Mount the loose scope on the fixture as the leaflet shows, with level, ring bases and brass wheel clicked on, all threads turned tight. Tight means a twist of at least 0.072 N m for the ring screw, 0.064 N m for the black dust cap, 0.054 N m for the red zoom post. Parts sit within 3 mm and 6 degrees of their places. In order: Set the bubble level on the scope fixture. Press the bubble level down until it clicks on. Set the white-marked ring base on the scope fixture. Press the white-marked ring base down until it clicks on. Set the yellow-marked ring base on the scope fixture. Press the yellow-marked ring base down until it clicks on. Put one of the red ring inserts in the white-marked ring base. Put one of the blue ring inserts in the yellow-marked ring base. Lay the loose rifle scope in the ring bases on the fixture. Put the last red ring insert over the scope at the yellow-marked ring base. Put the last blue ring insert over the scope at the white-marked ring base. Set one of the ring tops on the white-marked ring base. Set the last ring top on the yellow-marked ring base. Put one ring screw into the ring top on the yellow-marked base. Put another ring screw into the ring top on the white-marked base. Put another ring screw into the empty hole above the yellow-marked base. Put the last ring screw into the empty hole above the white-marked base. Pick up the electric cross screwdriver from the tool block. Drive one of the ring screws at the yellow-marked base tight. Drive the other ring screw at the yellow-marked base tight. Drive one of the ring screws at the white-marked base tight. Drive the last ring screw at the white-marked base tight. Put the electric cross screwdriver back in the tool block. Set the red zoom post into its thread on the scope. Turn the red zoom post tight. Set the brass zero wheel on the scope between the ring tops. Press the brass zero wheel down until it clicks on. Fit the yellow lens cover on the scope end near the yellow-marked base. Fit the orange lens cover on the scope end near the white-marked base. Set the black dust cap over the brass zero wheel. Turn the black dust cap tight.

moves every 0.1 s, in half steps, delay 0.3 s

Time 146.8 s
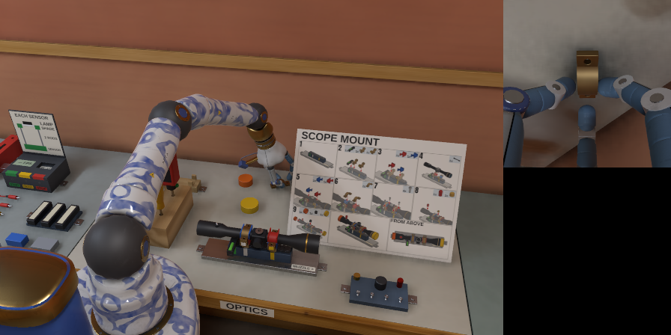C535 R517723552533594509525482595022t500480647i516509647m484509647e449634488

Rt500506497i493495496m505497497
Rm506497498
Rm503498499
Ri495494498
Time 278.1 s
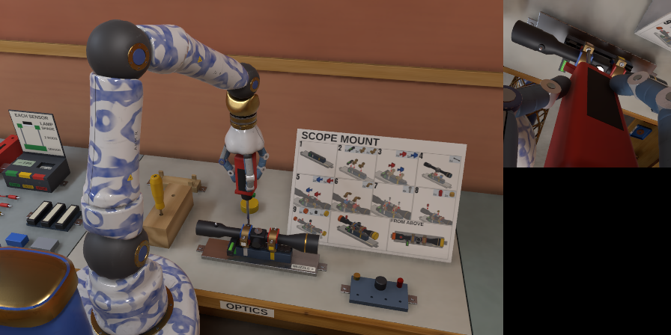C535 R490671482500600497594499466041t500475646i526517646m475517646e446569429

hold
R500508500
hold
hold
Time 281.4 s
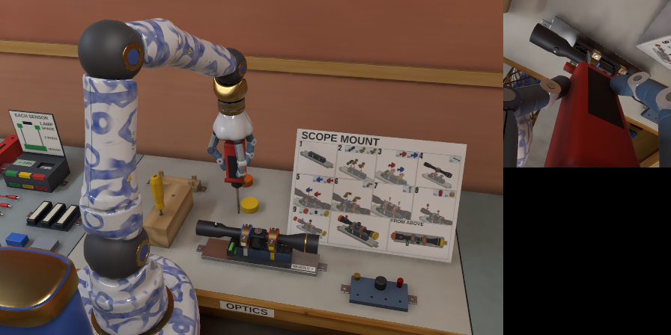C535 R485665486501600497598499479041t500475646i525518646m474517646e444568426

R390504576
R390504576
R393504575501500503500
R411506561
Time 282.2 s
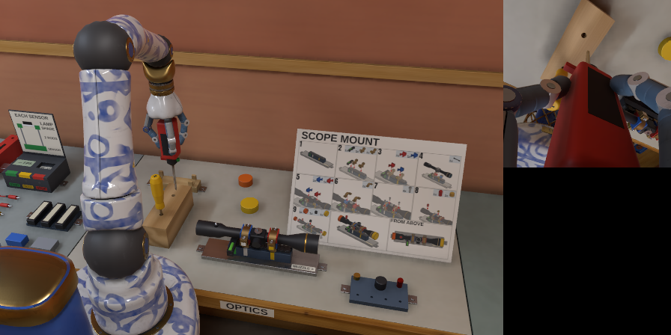C535 R440668518500600496598499479041t500475646i525518646m474517646e435574444

R503504499
hold
hold
R505506499503502499500
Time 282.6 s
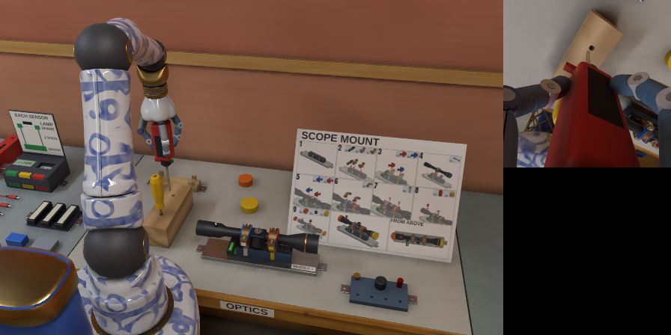C535 R436671521500600496598500479041t500475646i526518646m475517646e434576448

R509516496505500499500
R507518497
R503514499
R500512500
R500508500
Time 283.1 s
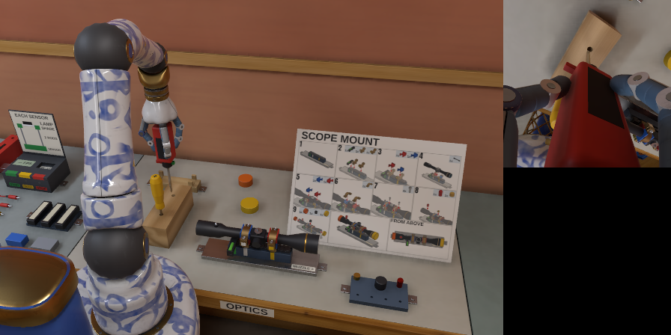C535 R437673520500600498598500479041t500475646i526518646m475517646e434576448

R500506500
R500504500
hold
hold
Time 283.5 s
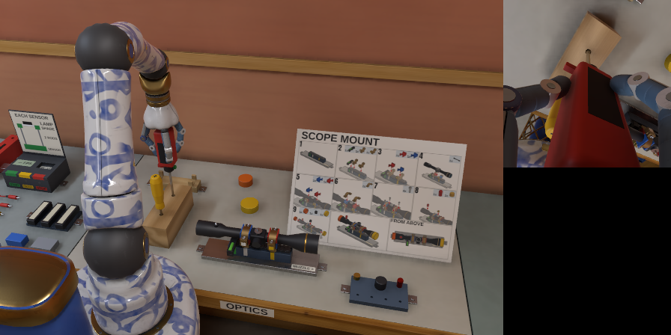C535 R438676520500600499598500479041t500475646i526518646m475517646e434577449

hold
R501514498500502500500
R501532498498504499500
R500548500498506499500
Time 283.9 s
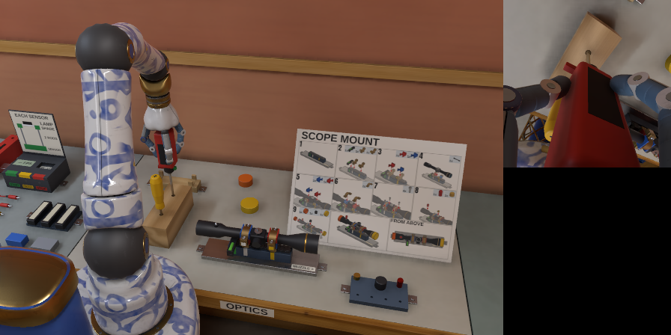C535 R438677520500600499598500479041t500475646i526518646m475517646e434577449

R497568501498506499500t500523488i467478480m532479481
R499554502
R500528496
R499512497
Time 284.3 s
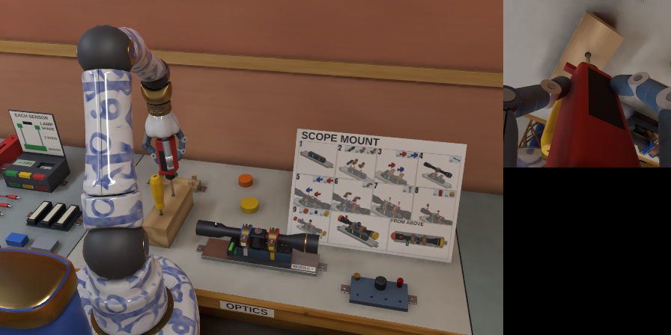C535 R438682520501600498597499477041t500476645i526518646m475517645e434578451

hold
hold
hold
hold
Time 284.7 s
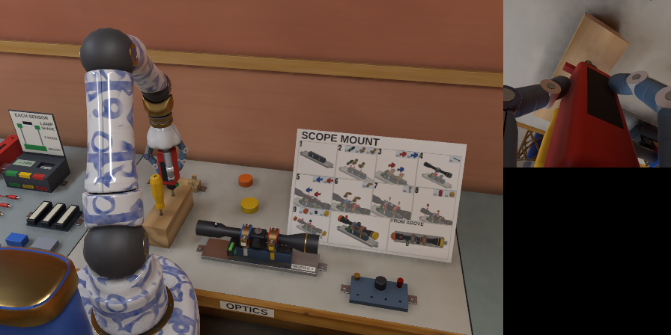C535 R438691520501600498597499475041t500475645i526516646m474516645e433581455

R500498500t500519491i474485487m526486488
Rt500507497i490495497m509495497
Rt500499500i500500501m499500500
Rt500499500i501500500m499500500
R500498500t500499500i501500500m499501500
Rt500498500i501501499m499501500
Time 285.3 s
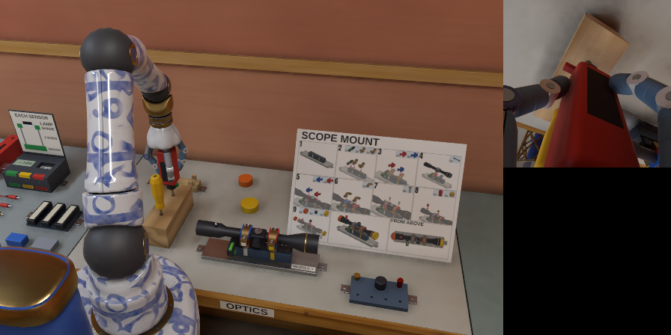C535 R438691520501600498597498475042t500474646i526517646m473516646e433581455

Rt500492500i504503499m496503500
Rt500486500i510506499m490506500
Rt500486500i510505500m490505500
Ri506502501m494503501
Rt500496501
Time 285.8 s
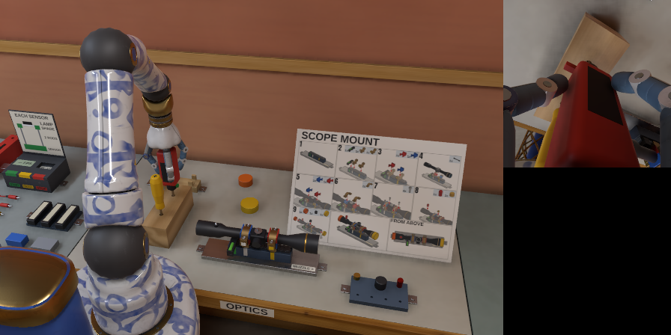C535 R438691520501600498597499475049t500470646i529518646m471517646e433581455

hold
hold
hold
hold
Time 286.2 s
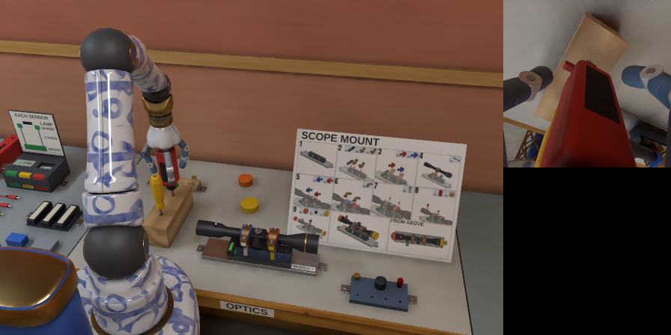C535 R438691520501600498597499475072t500456647i538522647m462522647e433581455

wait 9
R500484500
R500464500
R501438498
R501422498
R501420498
R501426498
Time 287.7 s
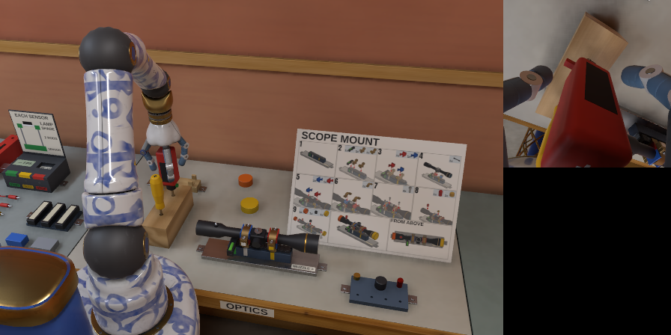C535 R438687520501600498597499475071t500456647i538522647m462522647e433580453

R504436498
R514442492500496500500
R548452475500492500500
R583464457498490499500
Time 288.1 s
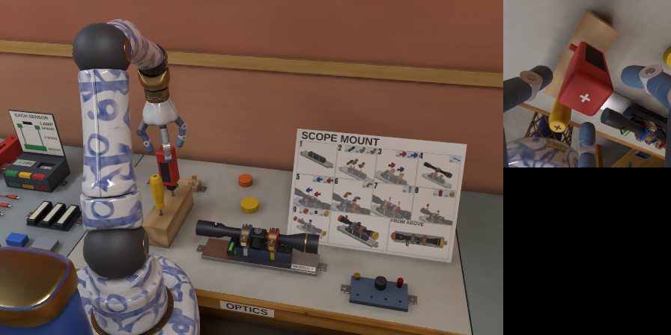C535 R438673520501600499597499475071t500456647i538522647m462522647e434575447

R606480445500488500500
R614494441500486500500
R616500440500484500500
R616500440498482499500
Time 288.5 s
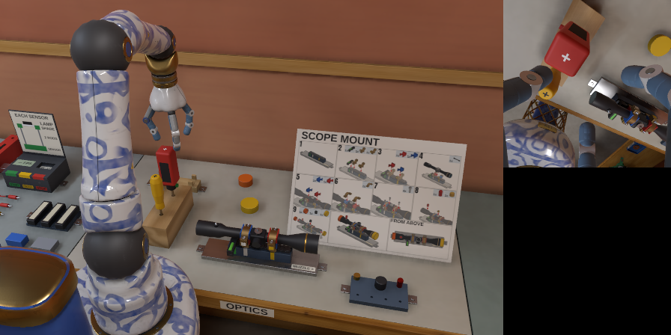C535 R447661515501600499598499480071t500456647i538522647m462522647e436572439

R616500440498482499500
R616500440498480499500
R617500438498480499500
R617500438500480500500
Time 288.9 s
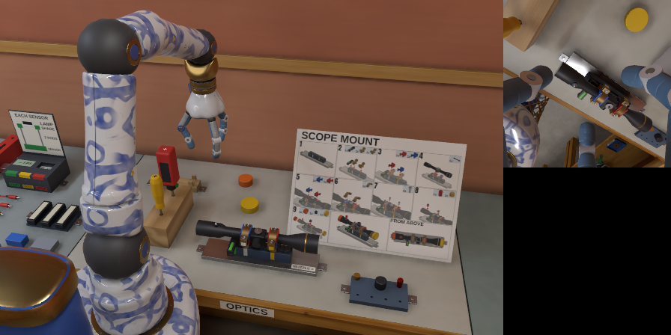C535 R471660502501600499600499491071t500456647i538522647m462522647e442570432

R616500440501478498500
R616500440499476497500
R616500440499476497500
R615500439500478500500
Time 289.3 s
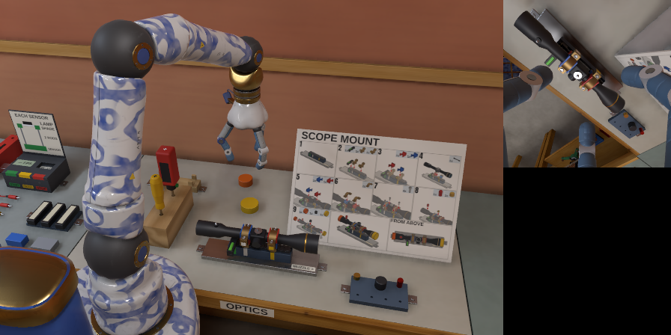C535 R496660489500600499600500506071t500456647i538522647m462522647e448570431

R615500439500478500500
R615500439499476497500
R616500440501476498500
R616500440501476498500
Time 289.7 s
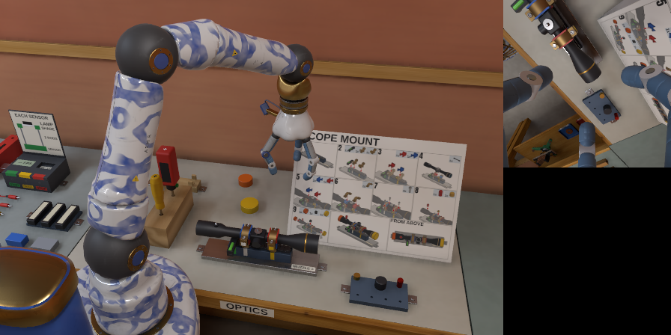C535 R521660477500600500597500522071t500456647i538522647m462522647e457573432

R616502440501478498500
R615502439499478497500
R615502439499478497500
R612510439500478500500
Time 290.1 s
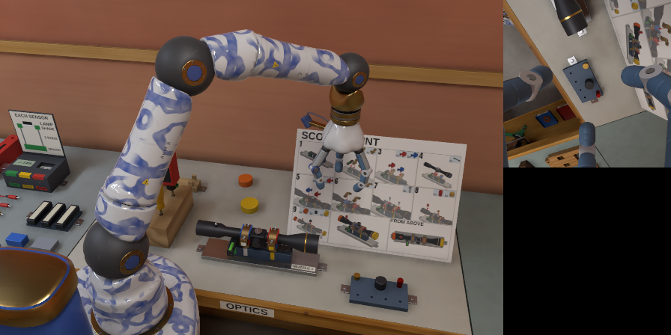C535 R545660464500600500592500539071t500456647i538522647m462522647e472579434

R597542449500480500500
R578578461501482498500
R546608479499482497500
R519622493499482497500
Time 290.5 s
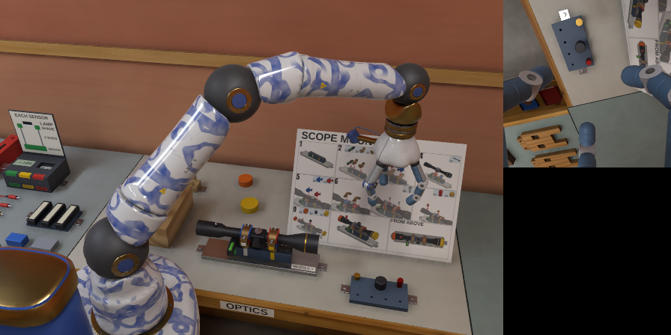C535 R570661451499600500585501553071t500456647i538522647m462522647e491592432

R502630501501484498500
R498630503501486498500
R498624503501488498500
R498612503501490498500
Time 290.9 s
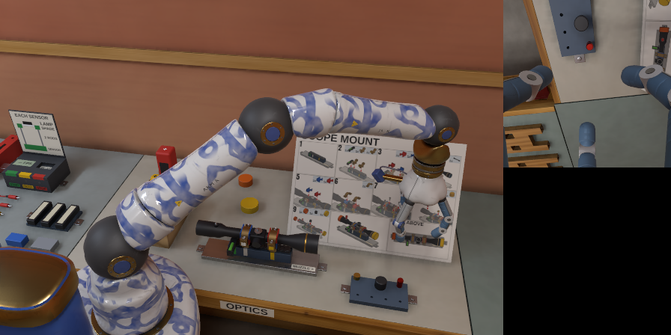C535 R581682445499600500577501564071t500456647i538522647m462522647e502605431

R499582502501492498500
R500552500
R500522500
hold
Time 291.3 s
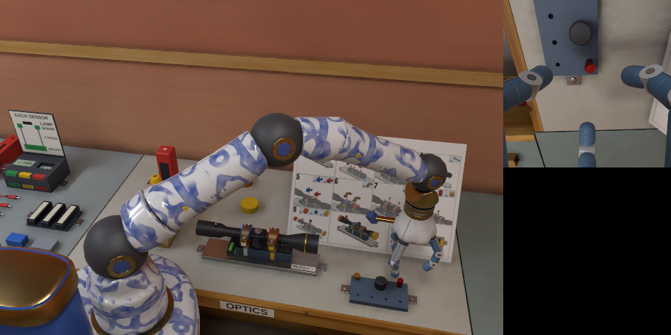C535 R580708445499600500570500571071t500456647i538522647m462522647e507613432

hold
hold
hold
R500516504497498501500t500506500i495497500m505497500
R500530507t500512500i490494500m510494500
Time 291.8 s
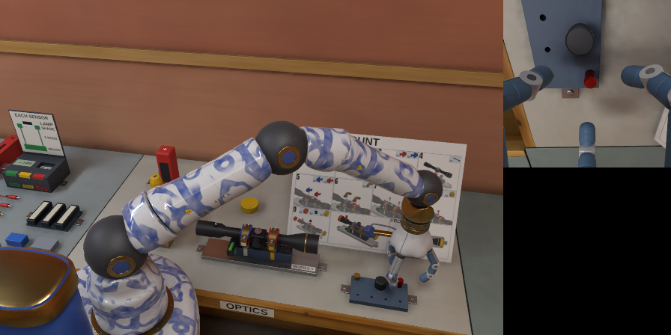C535 R580715445500600500569500572071t500456647i538522647m462522647e508616432

R500536507t500513500i489494500m511494500
R499532502t500513500i489494500m511493500
R499520502t500505500i492496500m508495500
Rt500512496i485491494m515491494
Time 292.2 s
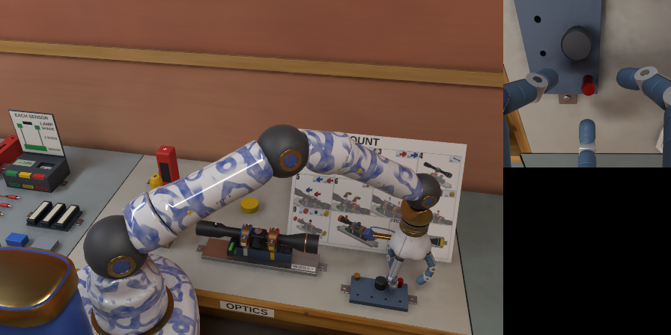C535 R580719446499600499568501573057t500464647i532518647m468519647e509619433

R500500500t500503500i498499500m502499500
Rt500505498i495497498m506497498
Rt500508497i490494496m511494496
Rt500503501i499499501m502499501
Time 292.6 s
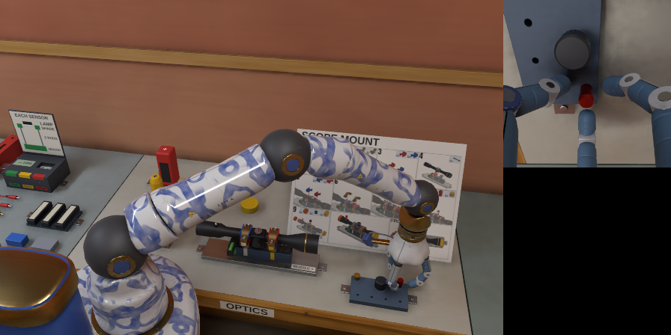C535 R580722446499600499568501573034t500474646i521513646m478512646e510622433

Ri500500502m500500502
Rt500499503i502501504m498501504
Rt500503501i499499502m502499502
Rt500505500i497498500m504498500
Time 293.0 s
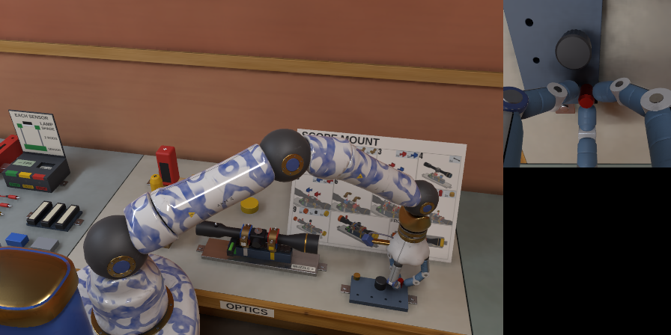C535 R580722446499600499568501573017t500482645i514508644m486508644e510621433

Rt500506500i495497500m505497500
Rt500506500i495497500m505497500
Rt500505500i496498500m505497500
Rt500502498i497499498m503498498
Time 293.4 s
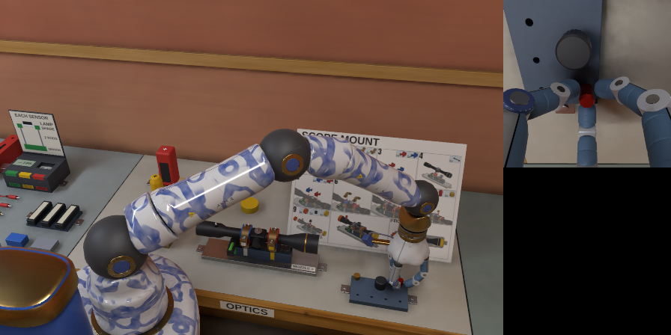C535 R580722446499600499568501573017t500484647i515508647m486508647e510621433

Rt500505497i493496496m507496496
Rt500508495i489494493m511494493
Rt500509496m511493493
Ri489494494
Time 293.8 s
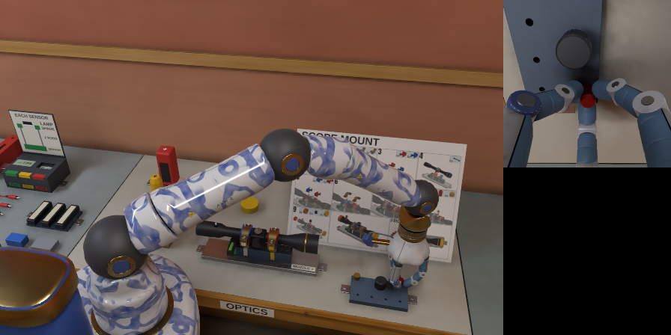C535 R580722446500600499568501573010t500487647i512507647m489507647e510621433

hold
hold
Rm511494494
hold
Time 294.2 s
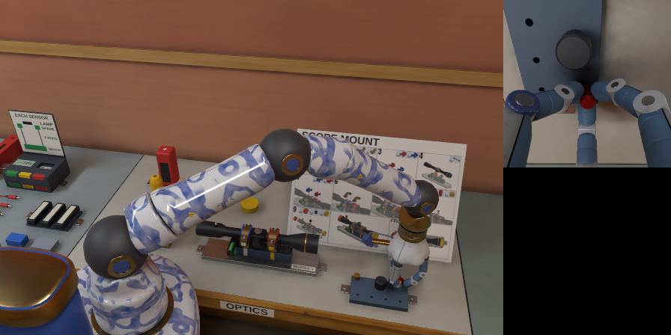C535 R580722446499600499568501573009t500488646i511506646m490506647e510621433

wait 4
R500484500
R500464500500496500500
R500434500500484500500
R497408501498472499500
R492388502498458499500
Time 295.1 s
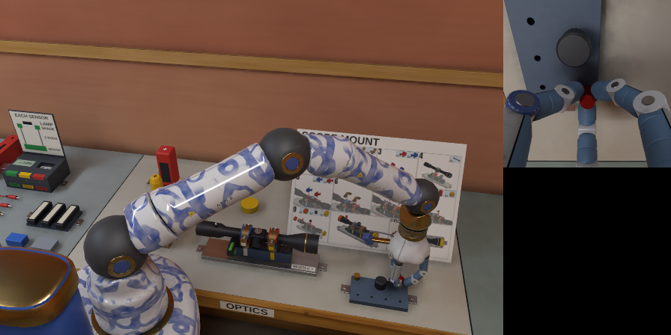C535 R580720446500600499568501573009t500488646i511506646m490506647e510621433

R478382505498448499500
R447402514497440498500
R414430525497436498500
R389462535497430498500
